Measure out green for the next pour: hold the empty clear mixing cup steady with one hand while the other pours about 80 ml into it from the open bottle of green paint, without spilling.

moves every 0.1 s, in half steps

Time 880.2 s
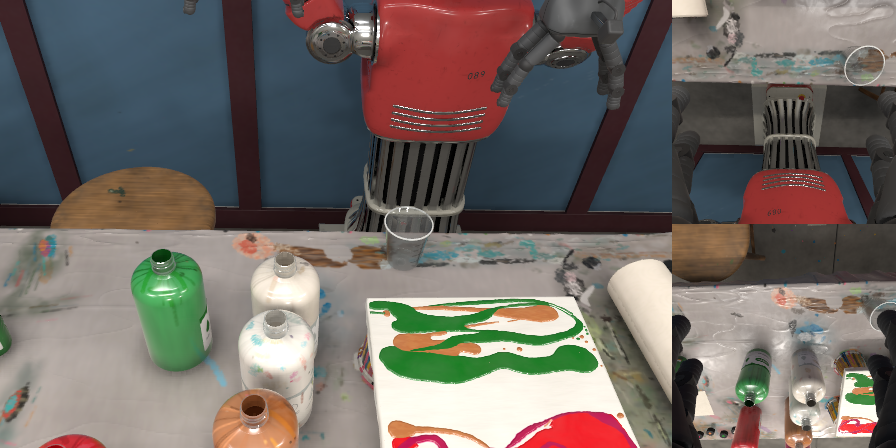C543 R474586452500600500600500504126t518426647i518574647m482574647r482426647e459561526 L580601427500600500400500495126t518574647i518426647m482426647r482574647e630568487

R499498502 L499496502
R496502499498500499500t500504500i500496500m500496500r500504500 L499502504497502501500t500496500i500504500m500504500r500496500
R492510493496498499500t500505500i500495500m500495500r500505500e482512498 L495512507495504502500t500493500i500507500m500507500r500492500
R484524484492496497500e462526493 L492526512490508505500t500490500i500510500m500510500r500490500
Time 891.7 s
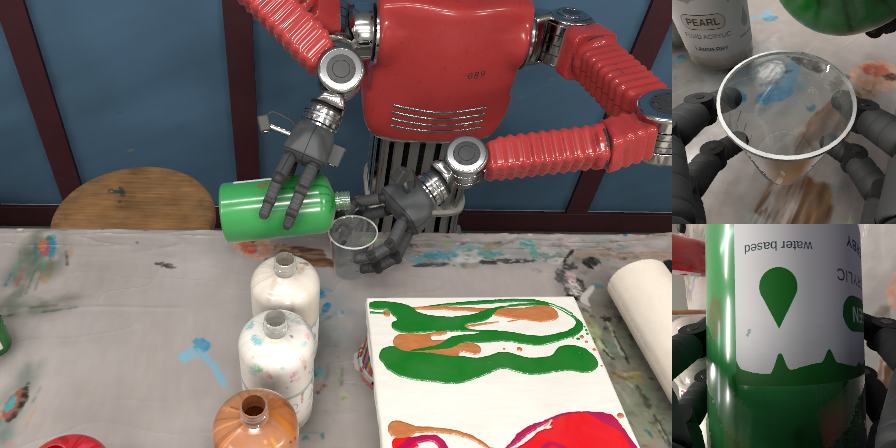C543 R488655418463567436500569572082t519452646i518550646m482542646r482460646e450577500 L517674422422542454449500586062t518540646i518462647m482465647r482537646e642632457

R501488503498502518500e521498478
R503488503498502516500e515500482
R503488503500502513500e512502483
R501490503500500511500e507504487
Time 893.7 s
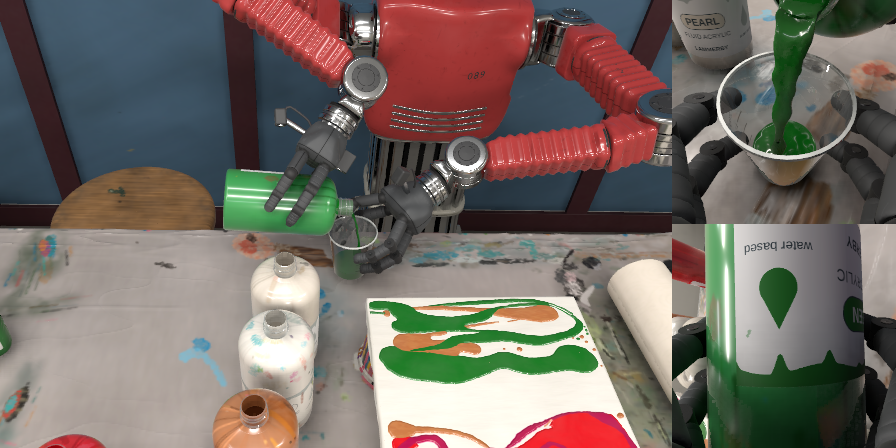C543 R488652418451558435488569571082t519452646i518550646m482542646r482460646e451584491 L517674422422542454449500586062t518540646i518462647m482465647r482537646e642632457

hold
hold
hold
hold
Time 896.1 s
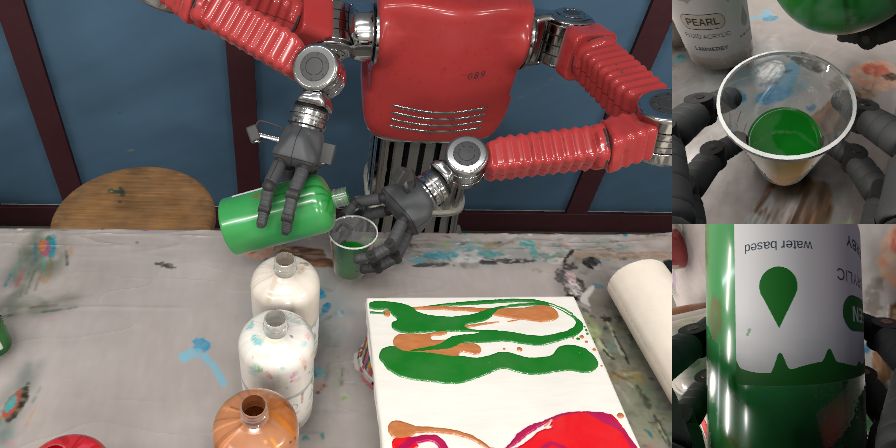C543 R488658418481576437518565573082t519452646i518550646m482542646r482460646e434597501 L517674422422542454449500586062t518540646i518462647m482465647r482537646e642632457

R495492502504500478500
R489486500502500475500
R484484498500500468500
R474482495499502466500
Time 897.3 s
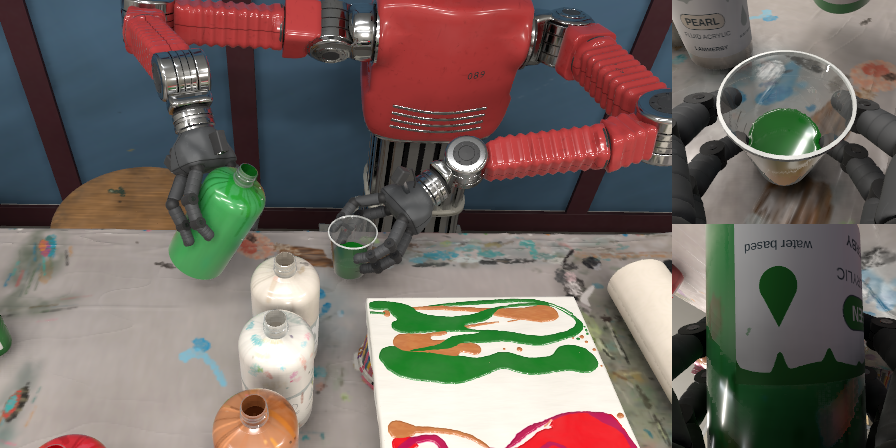C543 R466653407531567432567535566082t519452646i518550646m482542646r482460646e418626522 L517674422422542454449500586062t518540646i518462647m482465647r482537646e642632457

R451502451497512467500
R455506442499512468500
R461508436499514468500
R469514430498514470500e512488453
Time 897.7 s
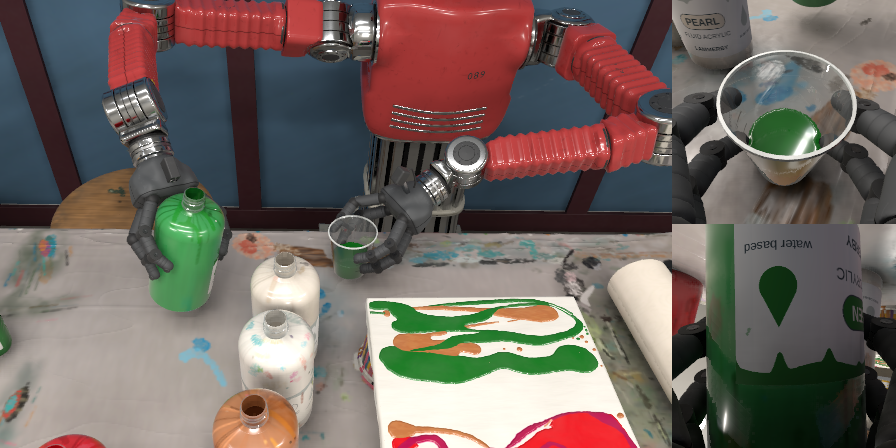C543 R456656393541556428579517558082t519452646i518550646m482542646r482460646e419624518 L517674422422542454449500586062t518540646i518462647m482465647r482537646e642632457

R480520431499512474500e517490446
R489524441501508479500e518492449
R496524452500506481500
R499526466501504485500
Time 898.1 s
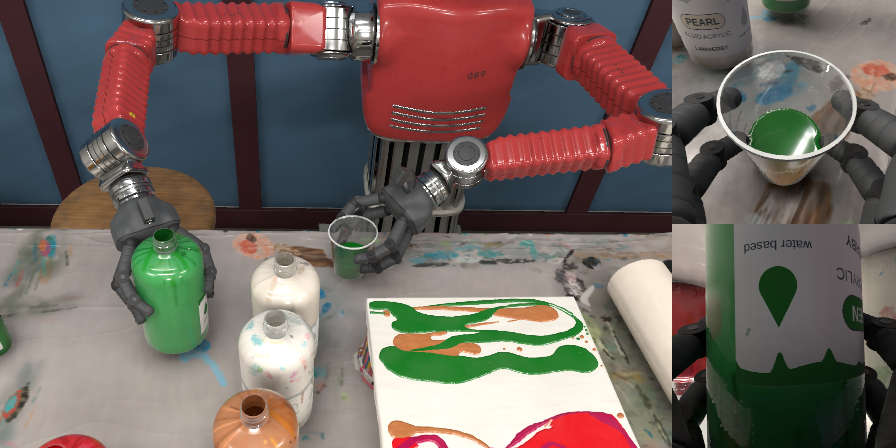C543 R454662380545550426584503554082t519452646i518550646m482542646r482460646e423623506 L517674422422542454449500586062t518540646i518462647m482465647r482537646e642632457

R501522479501502492500
R503514491499500496500
R503510499
R501502503501500498500
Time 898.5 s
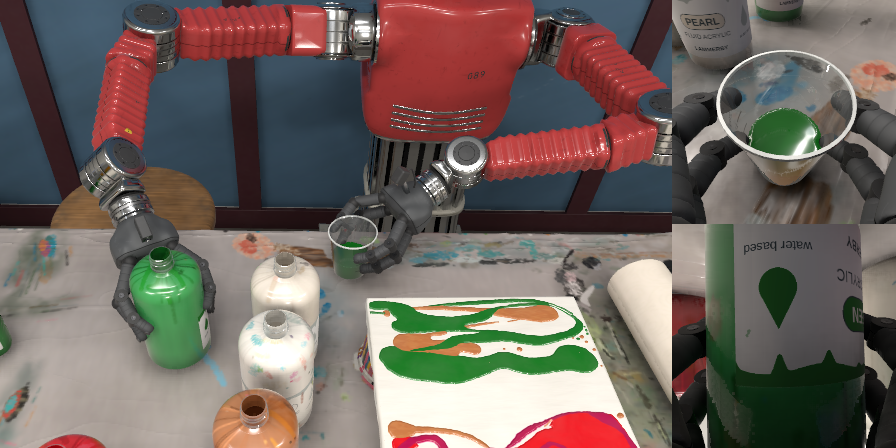C543 R454666378547548426585500553082t519452646i518550646m482542646r482460646e424625503 L517674422422542454449500586062t518540646i518462647m482465647r482537646e642632457

hold
hold
hold
hold
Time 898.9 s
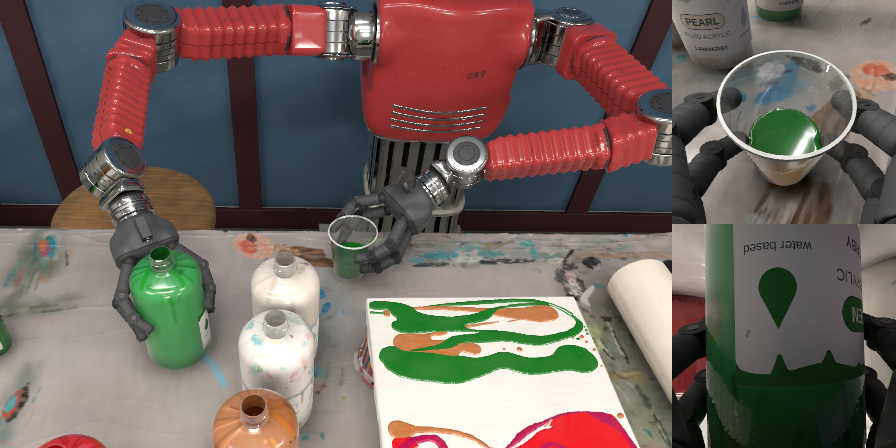C543 R454666378547548426585500553082t518452646i518549646m482542646r482460646e424625503 L517674422422542454449500586062t518540646i518462647m482465647r482537646e642632457

hold
hold
R499494502
hold
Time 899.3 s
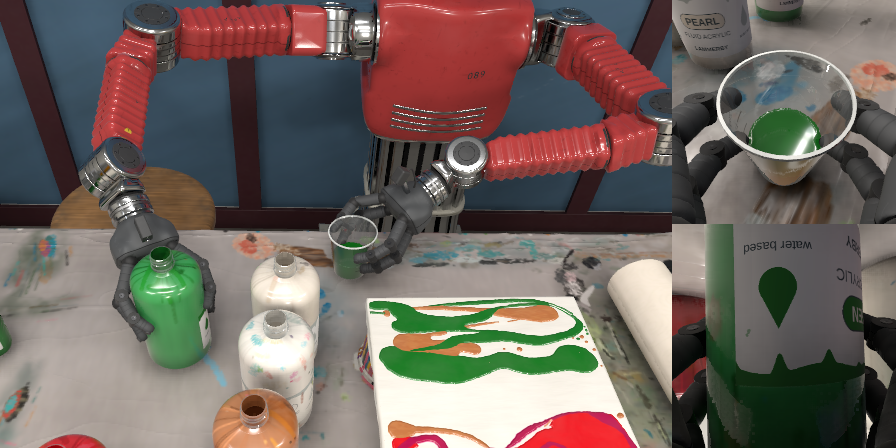C543 R454666378547549426584500554082t518452646i518550646m482542646r482460646e424625503 L517674422422542454449500586062t518540646i518462647m482465647r482537646e642632457

hold
hold
hold
hold
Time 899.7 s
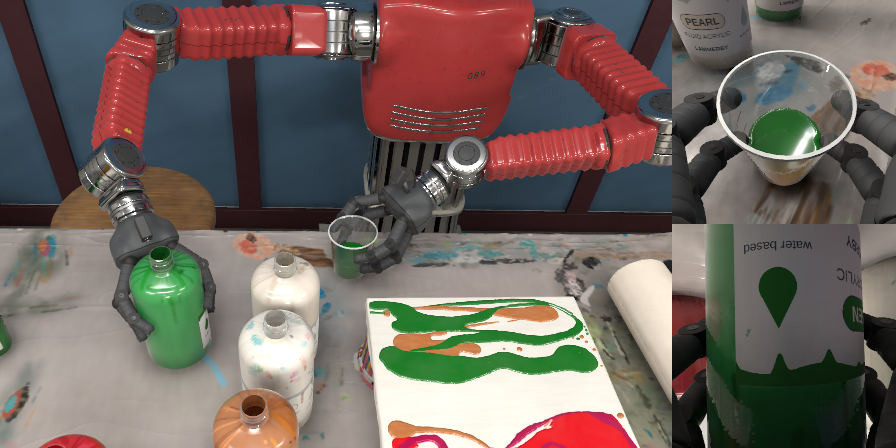C543 R454666378547548426584500554082t518452646i518550646m482542646r482460646e424625503 L517674422422542454449500586062t518540646i518462647m482465647r482537646e642632457

hold
hold
R501496503t500528496i500460493m500465492r500534492 Lt500497500i500505500m500505500r500495500
Rt500508500i500488500m500489499r500511499 Lt500499500i500502500m500501500r500498500
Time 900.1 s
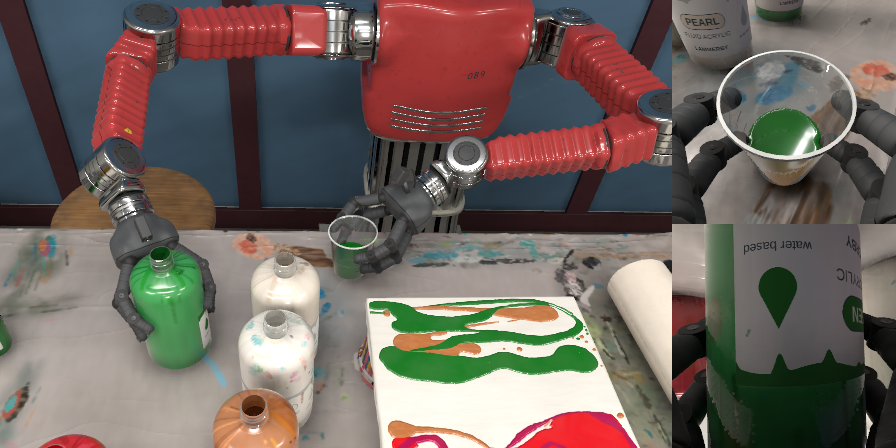C543 R454666378547548426585500553083t519451646i518550646m482542646r482459646e424625503 L517674422422542454449500586063t518540647i518462647m482464647r482537647e642632457

Rt500499500i500500501m500500501r500500501 Lt500501500i500499500m500499500r500501500
Ri500501500
Rm500501500r500499500 Lt500501500i500499500m500499500r500501500
Rt499500500i500500499 Lt500501500i500499500m500499500r500501500
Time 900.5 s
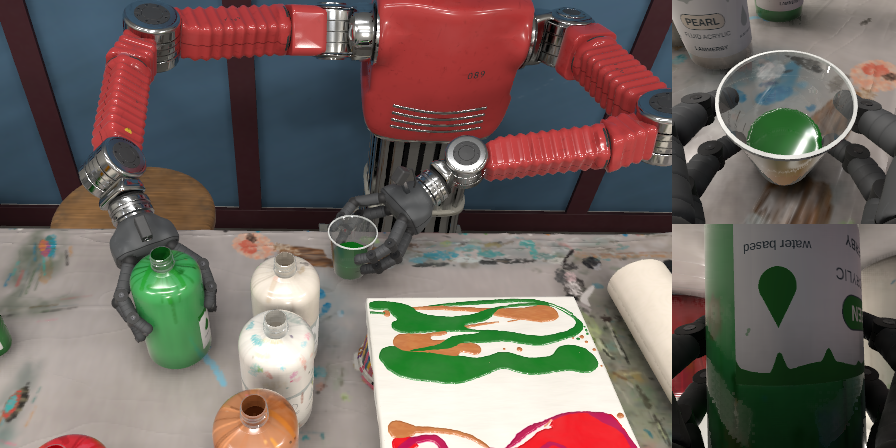C543 R454666378547548426584500553087t519449646i518552647m482545647r482457647e424625503 L517674422422542454449500586066t518542647i518460647m482463647r482538647e642632457

Rt500497500i500502500m500502499r500498499 Lt500503500i500497500m500497500r500503500
Rt500494500i500507500m500509500r500491500 Lt500508500i500492500m500491500r500509500
Rt500491500i500509501m500513500r500484500 Lm500491500
Rt500495500i500506500m500510500r500488500 Lt500504500i500495500
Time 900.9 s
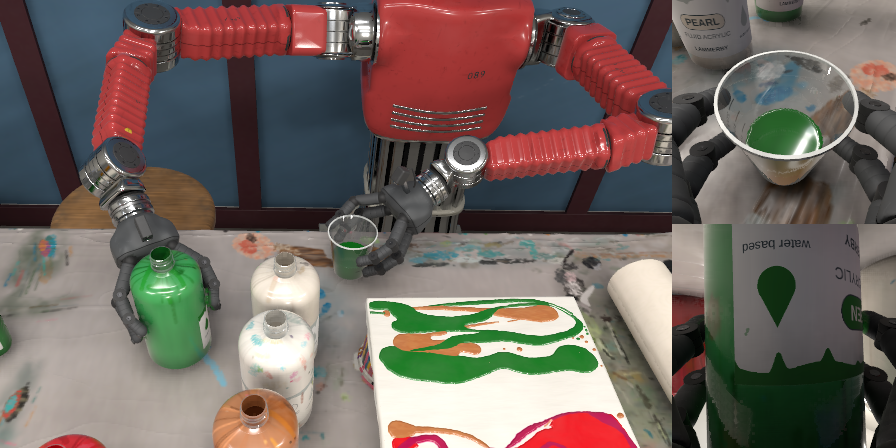C543 R455666378547548426584500554102t518442646i518559647m482554647r482446647e424625503 L517674422422542454449500586080t518549647i518453647m482455647r482546647e642632457

Rt500500501i500501500r500494500 Lt500499500
Rt500502500i500498500
R499498504 Lt500501500i500497500m500497500r500503500
R495498507t500497500i500502500m500504500r500497500 L507496505t500505500i500494500m500494500r500506500
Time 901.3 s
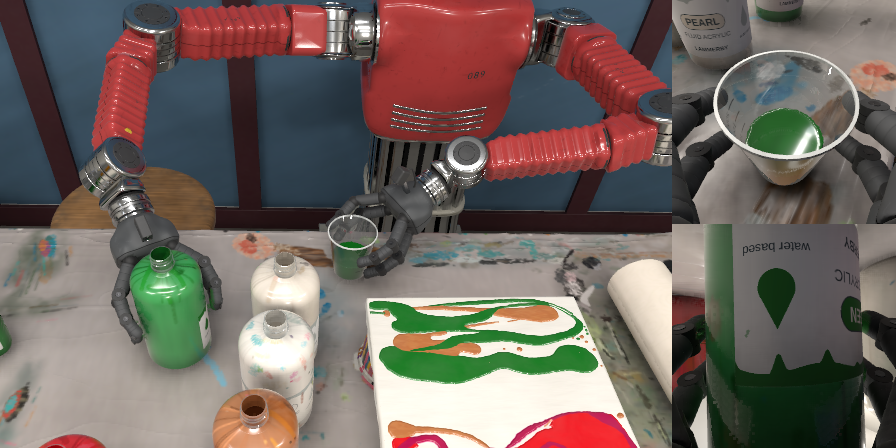C543 R454666378547548426584499554100t518443647i518559647m482557646r482443647e424625503 L517674422422542454449500586081t518549647i518452647m482452647r482548647e642632457

R493498514t500493500i500506500m500507500r500493500 L514496509t500508500i500492500m500491500r500508500
R486494527t500492500i500508500m500509500r500491500 L524494517t500506500
R479490537t500494500i500505500 L534490523i500496500r500504500
R470484549r500497500 L547484529
